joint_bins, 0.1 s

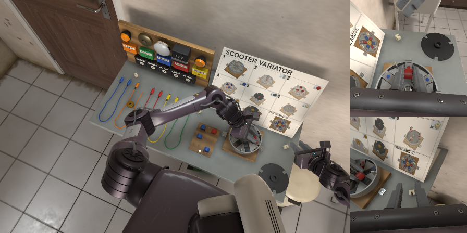R joints 79 71 -112 110 -11 -5 -103, 537 -206 117, 57 49 -66, 65 -76 0, 25. L joints 38 25 -49 86 -62 -13 -145, 495 -48 89, 8 -70 -71, -99 -12 0, 17. Torso joints 794. Base. Camera 28 48 1093, 35 22 -91, 50 -86 -1

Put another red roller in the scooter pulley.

128 128 128 128 128 128 128 58 127 128 127 125 130 129 125 29 128 128 128 128
